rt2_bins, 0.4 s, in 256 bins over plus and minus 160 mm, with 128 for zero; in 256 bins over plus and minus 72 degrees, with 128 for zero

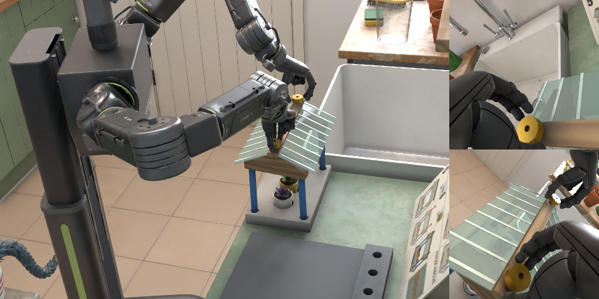R 425 -153 236, 0 -1 -100, 29 96 -1, 33, tips 12 16 104, 20 62 105, 5 62 105, -8 33 55, -18 32 50. L 495 48 237, 0 -1 -100, -97 -26 1, 34, tips 13 -16 104, 20 -62 105, 5 -63 105, -8 -34 56, -18 -33 50. Base. Camera 385 -1449 1043, -5 84 -53, 100 0 -8

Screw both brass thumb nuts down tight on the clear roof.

0 127 128 128 128 128 130 150 128 128 128 128 128 128 128 128 128 128 128 128 128 128 128 127 129 128 128 129 130 149 128 128 128 128 128 128 128 128 128 128 128 128 128 128 128 128 128 128
